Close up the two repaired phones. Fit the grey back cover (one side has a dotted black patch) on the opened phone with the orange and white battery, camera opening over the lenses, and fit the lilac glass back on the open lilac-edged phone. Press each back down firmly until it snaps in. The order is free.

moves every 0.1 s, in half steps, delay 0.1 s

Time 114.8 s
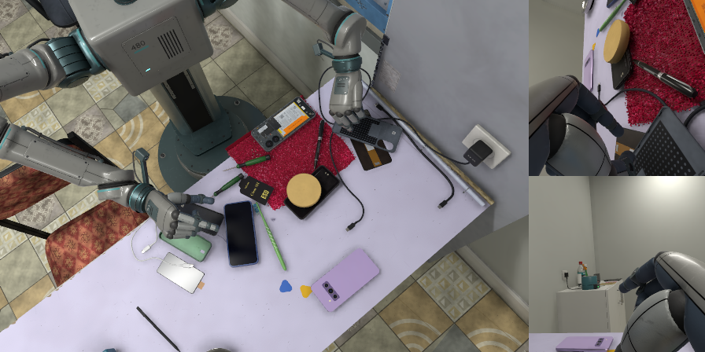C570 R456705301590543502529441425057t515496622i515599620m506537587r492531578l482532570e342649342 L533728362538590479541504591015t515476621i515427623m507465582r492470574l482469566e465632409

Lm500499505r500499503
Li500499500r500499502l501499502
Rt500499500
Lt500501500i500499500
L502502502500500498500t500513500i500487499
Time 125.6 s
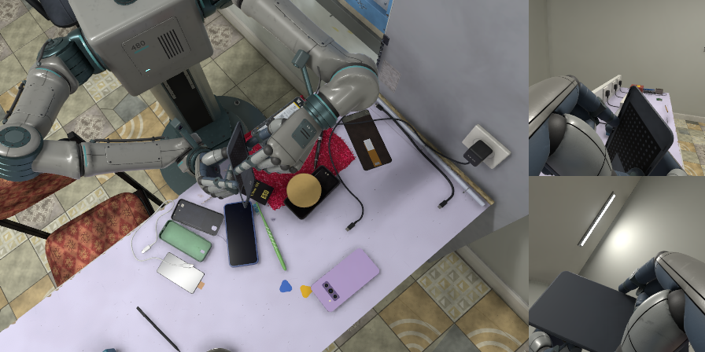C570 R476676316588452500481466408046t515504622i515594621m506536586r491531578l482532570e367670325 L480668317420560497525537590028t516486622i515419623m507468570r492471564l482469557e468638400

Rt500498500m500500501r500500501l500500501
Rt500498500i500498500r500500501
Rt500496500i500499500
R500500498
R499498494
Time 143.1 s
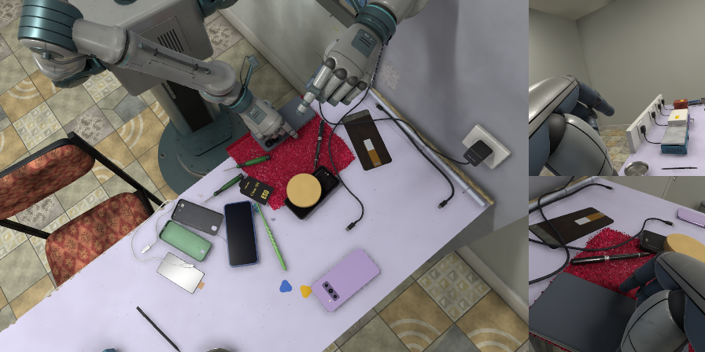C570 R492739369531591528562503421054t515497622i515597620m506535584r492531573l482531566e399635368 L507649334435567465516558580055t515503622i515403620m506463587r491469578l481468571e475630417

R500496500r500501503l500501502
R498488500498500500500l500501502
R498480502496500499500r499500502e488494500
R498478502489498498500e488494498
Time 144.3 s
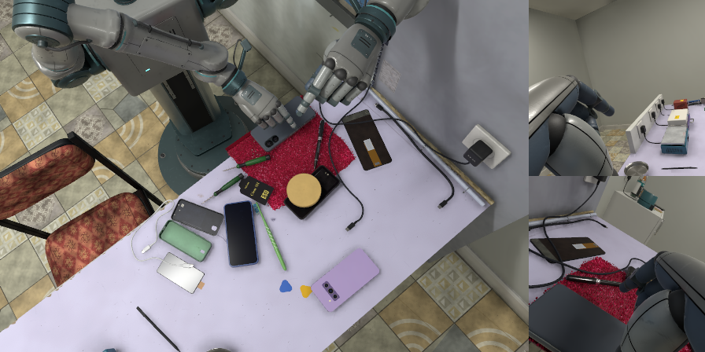C570 R491731370535593493567470432054t515497622i515597620m506536586r491532578l482532570e398633374 L507649334435567465516558580055t515503622i515403620m506463587r491469578l481468571e475630417

R496498503477496498500e513504504
R498500502488498498500
hold
hold
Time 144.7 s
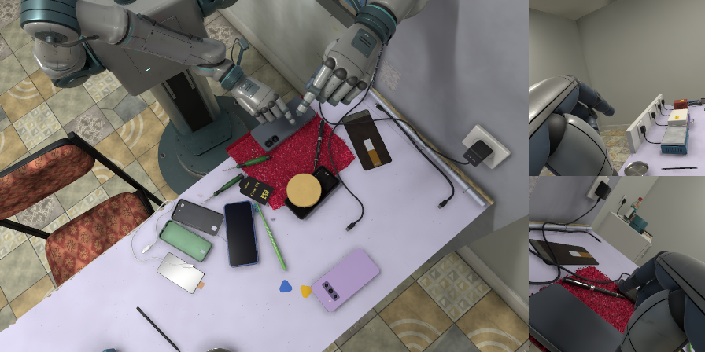C570 R490730370537591481568460439054t515497622i515597620m506536586r491532578l482532570e400633375 L507649334435567465516558580055t515503622i515403620m506463587r491469578l481468571e475630417

hold
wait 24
Rt508505502i501504499m500501503
Rt536524500i503518493m499513520r499504511l500501504
Rt555552487i507532483m497557536r496532535l496509518
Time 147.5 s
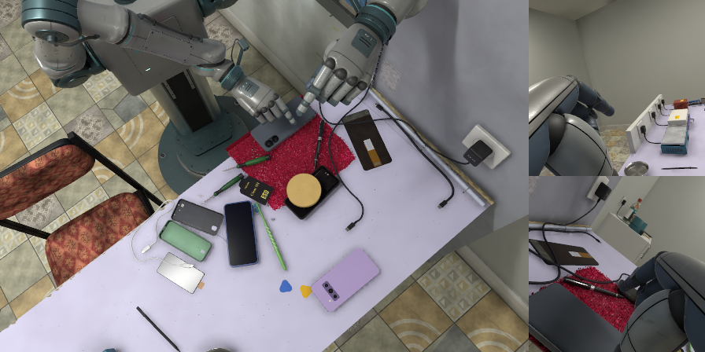C570 R490730370537591481568460439052t528504624i516603619m506539593r491532581l482533571e400633375 L507649334435567465516558580055t515503622i515403620m506463587r491469578l481468571e475630417

Rt547574467i509535475m498595519r493579533l485544532
Rt511580455i508523481m499590494r493593509l483575516
Rt485560463i505511489r496576481l484572494
Rt484529480i502503497l489542482
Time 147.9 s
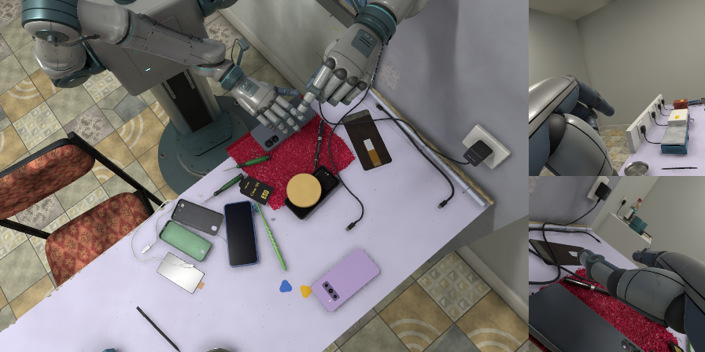C570 R490730370537591481568460439030t570592580i526638595m504639608r483626607l465602597e400633375 L507649334435567465516558580055t515503622i515403620m506463587r491469578l481468571e475630417

Rt487509497i499495505m500503498
Rt495492507i493472522m500481512r500492507l499501499
Rt491478512i490442528m500430516r502452522l501480513
Rt482464510i494425518m501410495r506409505l509441513
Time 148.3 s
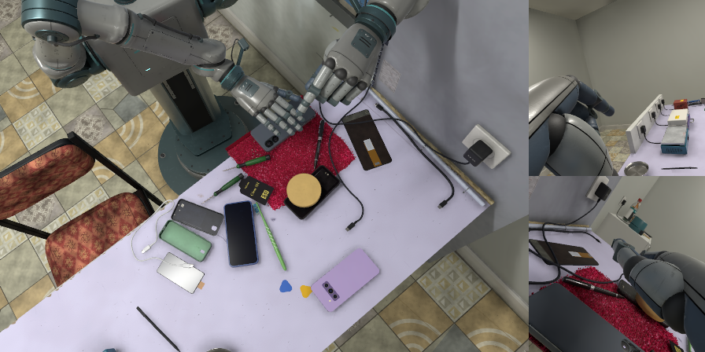C570 R490730370537591481568460439005t555593583i519611616m504617620r483624608l462611590e400633375 L507649334435567465516558580055t515503622i515403620m506463587r491469578l481468571e475630417

Rt471456499i499441504m502421470r507411477l516425491
Rt475465494m501461472r505442462l515442474
Rt483479494m501487485l512473473
Rt491491498i500496499m501495492l507493486
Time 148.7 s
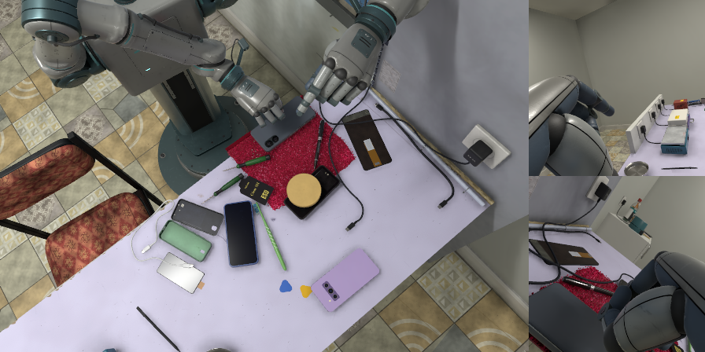C570 R490730370537591481568460439000t526549583i518553620m506540594r491533583l478535577e400633375 L507649334435567465516558580055t515503622i515403620m506463587r491469578l481468571e475630417

Rt496498498i500496499m501497493r501498495l502498494
Rt497498498i500498499l501499497
Rm500499498r500500498
Rt499499499
R500510500e506508487
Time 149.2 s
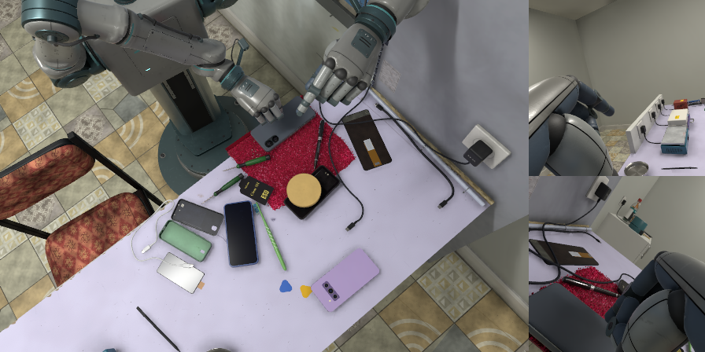C570 R490730370537591481568460439000t522545580i518550619m506537588r491531578l480532571e400633375 L507649334435567465516558580055t515503622i515403620m506463587r491469578l481468571e475630417

R500524500e516520473
R500530500e520524472
R500530500e521522478
R500524502e517518481
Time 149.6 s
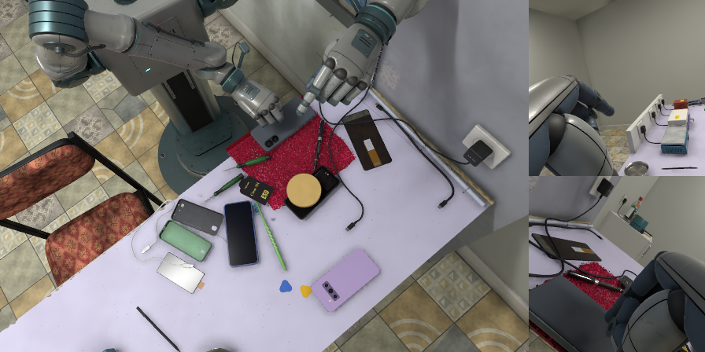C570 R490735370537591481568460439000t522545580i518550619m506537588r491531578l480532571e404638369 L508649334435567465516558580055t515503622i515403620m506463587r491469578l481468571e475630417

R498520502e514516484
R498518500e510512488
R498516500
R498520500
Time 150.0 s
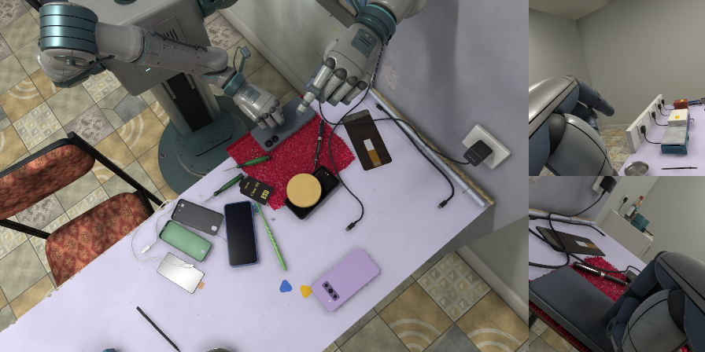C570 R490738370538591481568459439000t522545580i518551620m506537588r491531578l480532571e406640367 L507648334435567465516558580055t515503622i515403620m506463587r491469578l481468571e475630417

R498526500
R498530498i500498499
R498532498e514518488
R498534498i500497499e513522480
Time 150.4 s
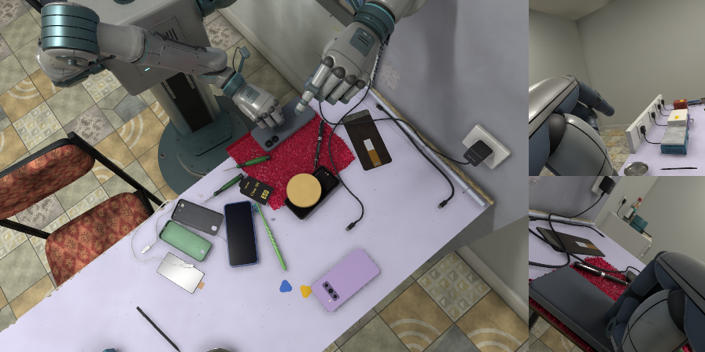C570 R490739371539590480567458439000t522545580i518552620m506537588r491531578l480532571e406641367 L507648334435567464516558580055t515503622i515403620m506463587r491469578l481468571e475630417

R497536496i500497499e513522480
Ri500496499e514520486
R499536494i500496499
hold
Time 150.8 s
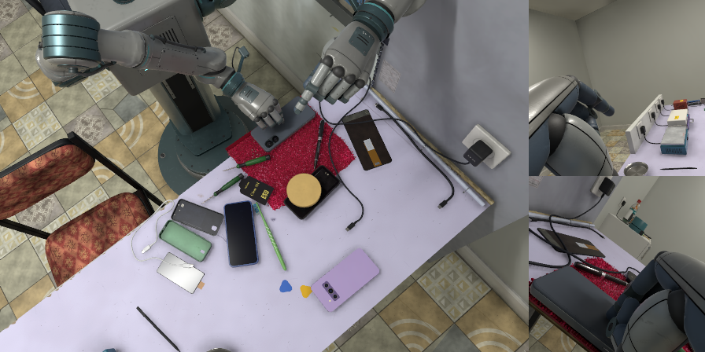C570 R490739371540590480567457439000t522545580i517554620m506537588r491531578l480532571e406642364 L507648335435567464516558580055t515503622i515403620m506463587r491469578l481468571e475630417

Ri501494498
Ri501493498
hold
Ri501492497
Ri501492497
R499526494i501491497
R501514494i502489496
R503500493
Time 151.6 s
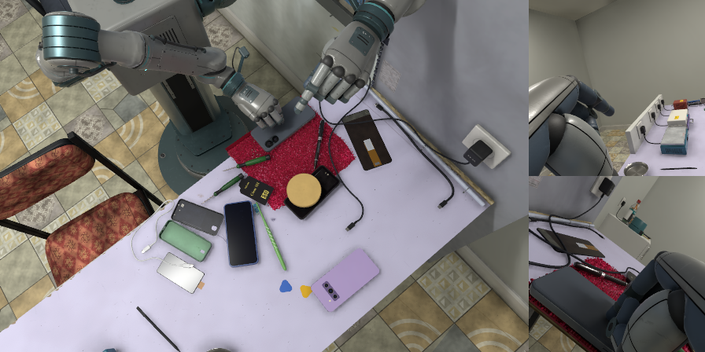C570 R490739371539590480567457439000t522545580i517552620m506537588r491531578l480532571e406642364 L507648334435567464516558580055t515503622i515403620m506463587r491469578l481468571e475630417

R501486496
R496462501i501493497
R492434501i500499500
R478418504i499503501
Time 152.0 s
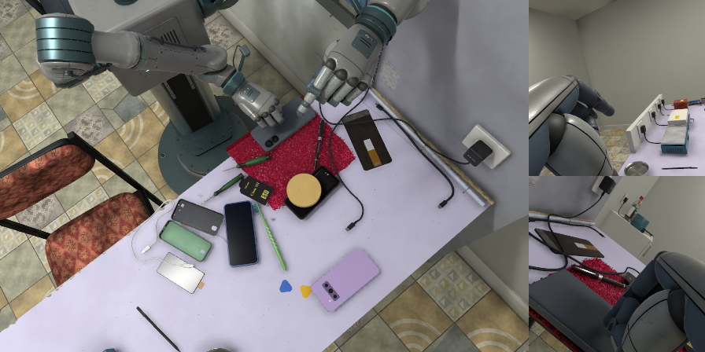C570 R490733370537591481568459439000t522545580i519543617m506537588r491531578l480532571e399638363 L508648334435567465516558580055t515503622i515403620m506463587r491469578l481468571e475630417

R462412506i499503501
R455420509i499504501
R457440509
R471464507
